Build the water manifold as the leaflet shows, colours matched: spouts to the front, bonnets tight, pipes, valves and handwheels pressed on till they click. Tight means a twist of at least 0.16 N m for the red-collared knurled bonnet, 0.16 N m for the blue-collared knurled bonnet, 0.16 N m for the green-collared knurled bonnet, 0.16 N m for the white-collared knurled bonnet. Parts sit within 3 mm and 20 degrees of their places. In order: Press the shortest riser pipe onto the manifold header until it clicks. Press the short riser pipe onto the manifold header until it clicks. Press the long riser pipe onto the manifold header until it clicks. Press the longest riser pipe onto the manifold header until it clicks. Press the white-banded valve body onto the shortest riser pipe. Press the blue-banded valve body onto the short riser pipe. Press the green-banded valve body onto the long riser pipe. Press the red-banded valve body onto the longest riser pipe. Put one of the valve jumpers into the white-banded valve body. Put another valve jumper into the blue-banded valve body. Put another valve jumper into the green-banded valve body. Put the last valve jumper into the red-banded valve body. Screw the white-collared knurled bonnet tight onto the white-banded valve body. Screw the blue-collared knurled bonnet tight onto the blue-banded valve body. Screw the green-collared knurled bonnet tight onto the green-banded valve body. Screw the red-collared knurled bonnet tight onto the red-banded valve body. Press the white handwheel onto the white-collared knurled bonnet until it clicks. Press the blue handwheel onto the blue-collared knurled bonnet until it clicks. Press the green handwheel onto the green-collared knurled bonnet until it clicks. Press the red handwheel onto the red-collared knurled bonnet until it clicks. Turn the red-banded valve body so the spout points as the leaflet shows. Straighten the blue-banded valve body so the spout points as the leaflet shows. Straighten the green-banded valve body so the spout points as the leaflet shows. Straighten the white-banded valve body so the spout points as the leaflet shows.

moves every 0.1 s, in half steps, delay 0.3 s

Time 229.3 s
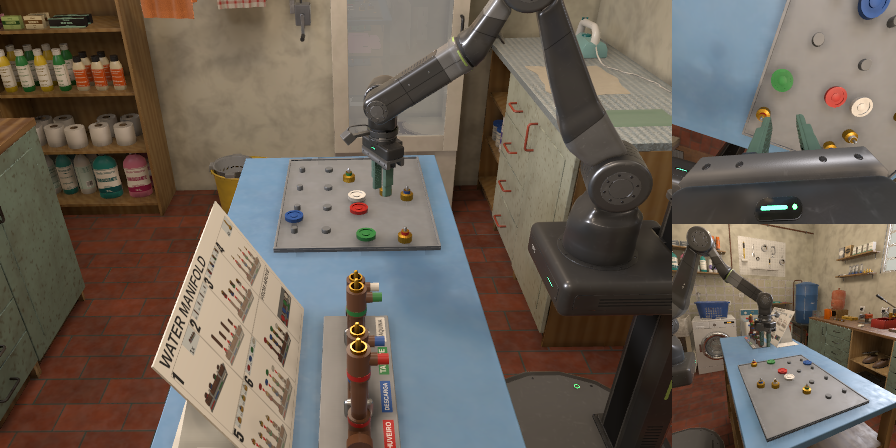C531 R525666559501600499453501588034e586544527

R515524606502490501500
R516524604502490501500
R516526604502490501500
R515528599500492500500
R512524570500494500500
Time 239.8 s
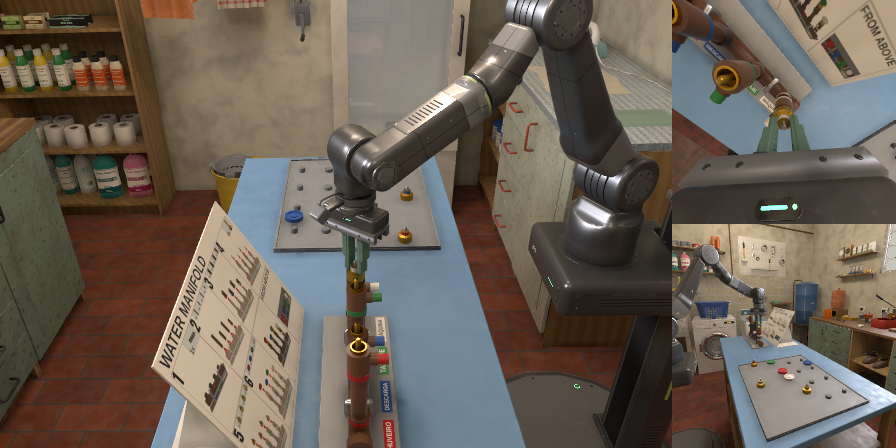C531 R506657468499600500429499570016e582550488

R502512501498612499500
R502512501498612499500
R502512501500612500500
R502512501501612498500
R501512503498612499500
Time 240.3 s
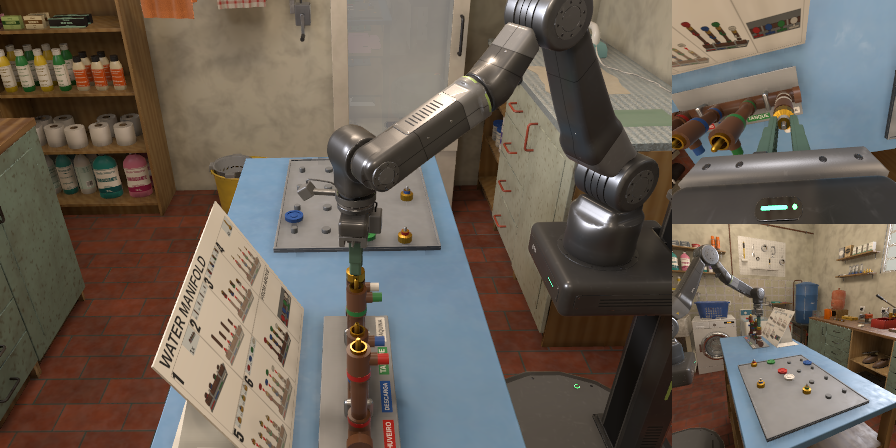C531 R506657468500600500524500597016e582550488

R501512503498612499500
R501512503500612500500
R502512501501612498500
R501512503500612500500
R503512503500604500500
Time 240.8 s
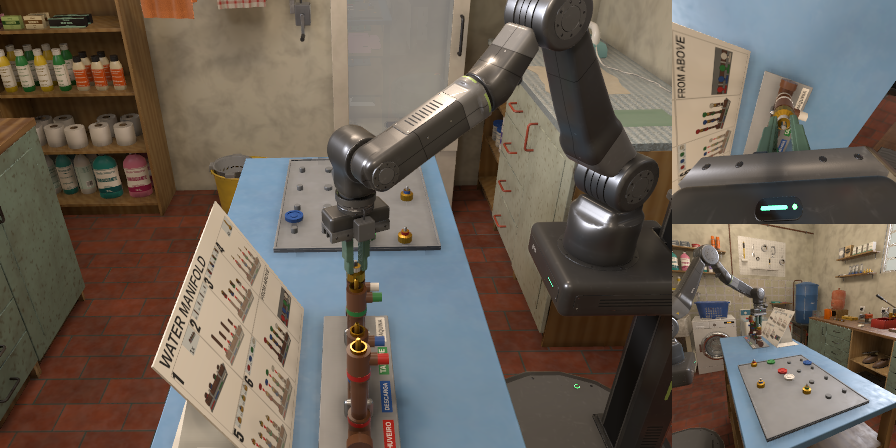C531 R506657468500600500596501529016e582550488

R503512503500566500500
hold
hold
R503512503501502498500
hold
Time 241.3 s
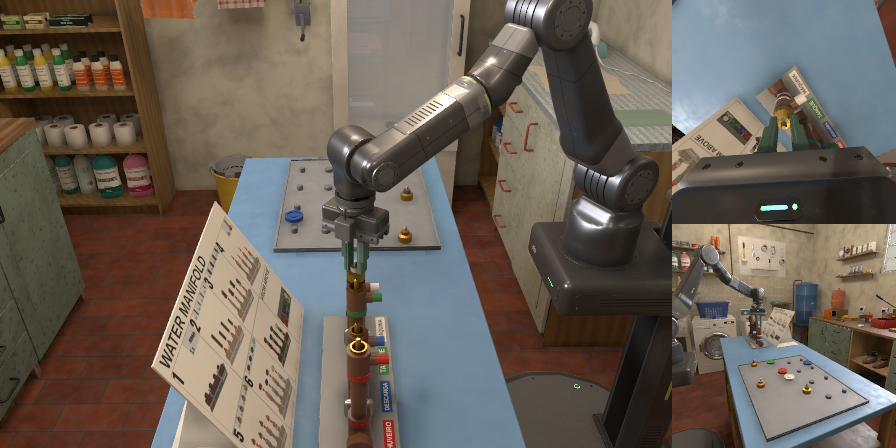C531 R505657468499600500583501444016e582550488

hold
R503512503500500500510
R503512503500500500506
hold
hold
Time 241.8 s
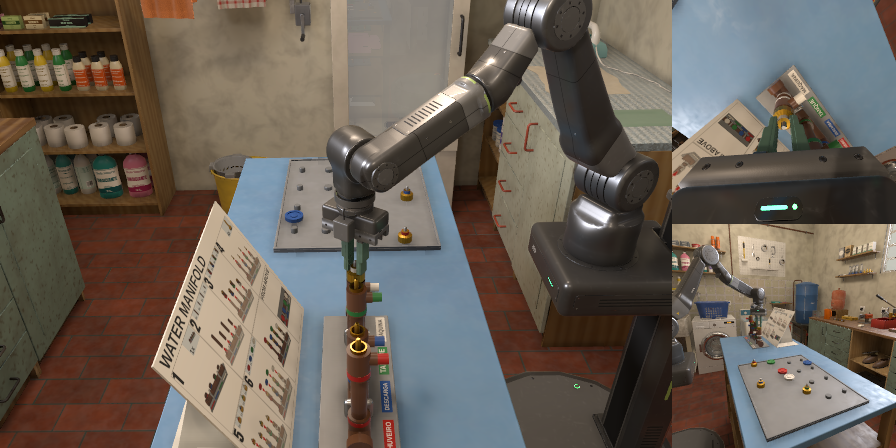C531 R505657468500600500582500442016e582550488

hold
hold
hold
R501506503
R501500503
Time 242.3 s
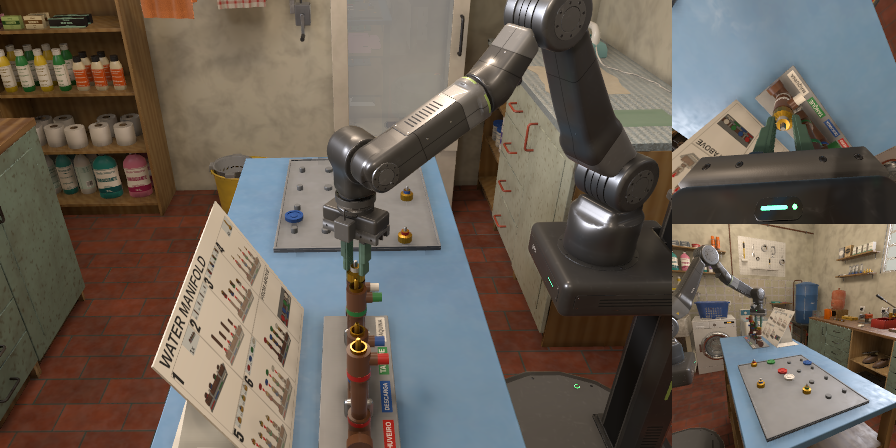C531 R506658468500600500582500442023e582550488

R500496504
R501490503500492500500
R503490503500454500500
R504494502500414500500
R504498502500394500500
R502498501500390500500
R502500501500390500500
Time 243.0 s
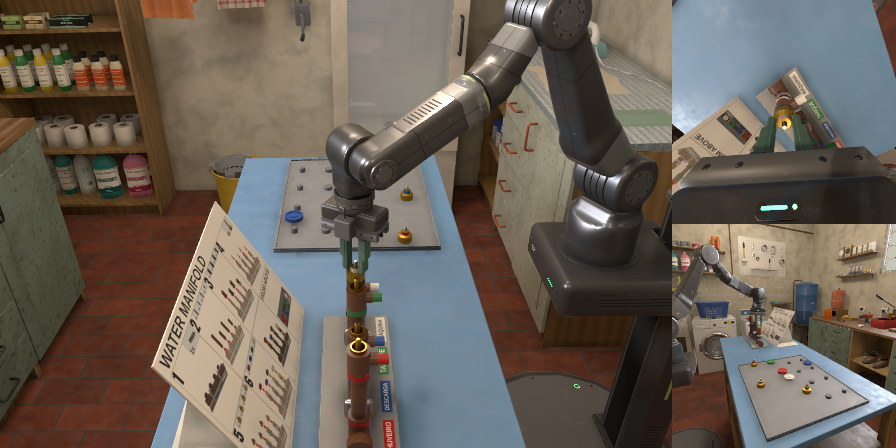C531 R505657468500600500589500455022e582550488

R502500501500390500500
R501498503500390500500
R501498503500390500500
R503498503500390500500
R504500502500390500500
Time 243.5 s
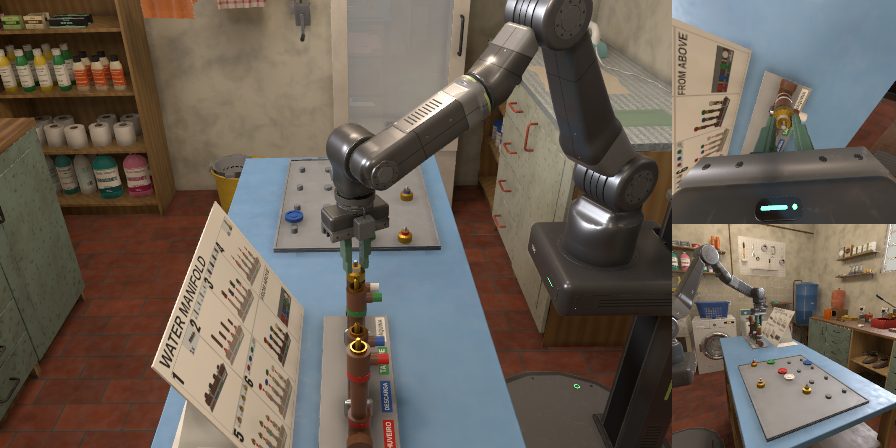C531 R506657468500600500586500551022e582550488

R502498501500390500500
R502498501500390500500
R502498501500390500500
R501498503500390500500
R501498503500390500500
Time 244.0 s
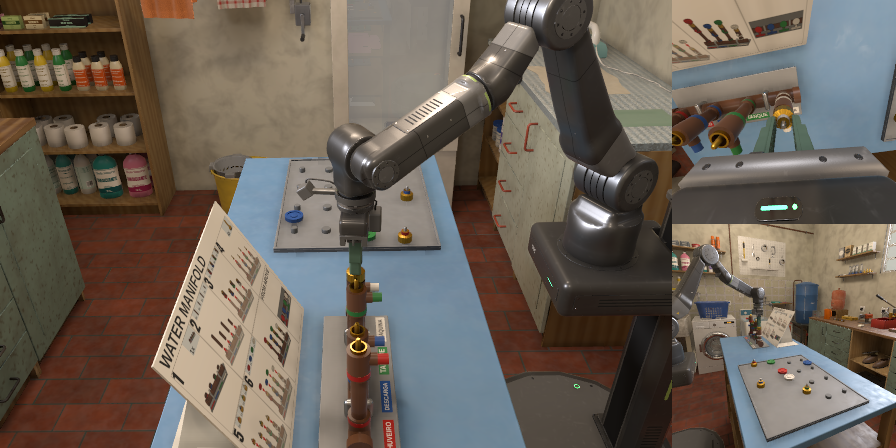C531 R506656468500600500500500600022e583550488

R502500501500390500500
R504500502500390500500
R504498502500390500500
R501498503500390500500
R501498503500390500500
